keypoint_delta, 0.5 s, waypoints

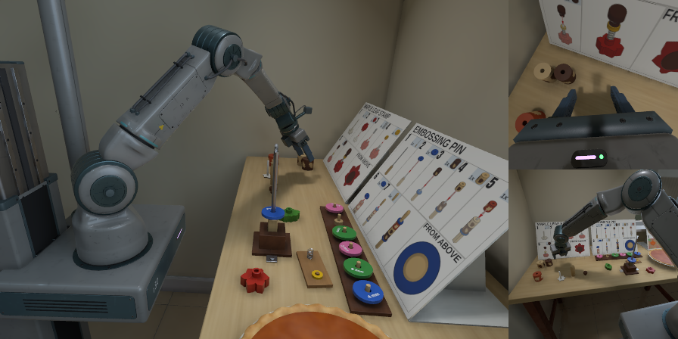R 198 321 1055, 52 83 22, 39 0 -92, 64. Camera 409, 1 34 94, 100 -3 0

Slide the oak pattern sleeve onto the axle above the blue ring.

R552513556419495535493495596
